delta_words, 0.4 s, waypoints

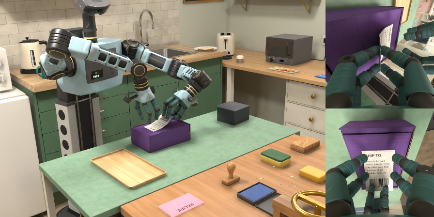R -79 523 1489, 15 98 14, -58 -3 82, 40, tips 19 -28 131, 19 28 132, -19 28 131, -19 -28 131. L -1 540 1539, -71 63 -30, -52 -77 -37, 0, tips 19 6 130, 19 -5 130, -19 -5 130, -19 6 130. Base. Camera 653, -1 31 95, 100 4 0

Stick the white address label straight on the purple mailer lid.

R right 22 down 29 away 15 tipaway 0i500500500m500500500r500500500 L right 1 down 17 tipaway 6 tipright 8t500492496i500512494m500512494r500484491 B500500500
